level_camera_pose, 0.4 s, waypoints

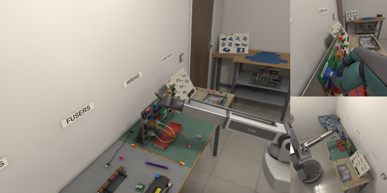R 51 844 1413, -54 72 44, 63 0 78, 0, tips 17 37 122, 16 62 122, 7 32 70, -8 29 64, -17 31 56. Base. Camera 1964, -3 47 88, 100 6 0
R513711603446572544563500578000t500500500i500500500m500500500r500500500l500500500 B500500500

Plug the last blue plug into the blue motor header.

R512711604451575544566500575000t503520491i503480494m500500501r500500499
